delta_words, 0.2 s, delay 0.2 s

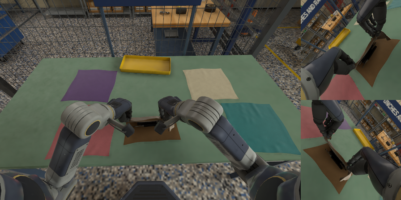R 56 474 280, -4 100 7, -45 -8 89, 0, tips 15 40 125, 21 50 126, 2 47 125, -13 47 122, -28 49 109. L -94 473 272, 4 100 8, -39 9 -92, 0, tips 17 -44 123, 21 -54 127, 6 -41 123, -13 -47 122, -28 -49 109. Base. Head 0 52. Camera 1453, 0 79 61, 100 0 0

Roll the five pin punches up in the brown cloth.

R right 0 open 1t504533484i498481491m503492495r500501500l500500500 L right 0t502473485i498522490m499502498r500500500l500499500 B500500500
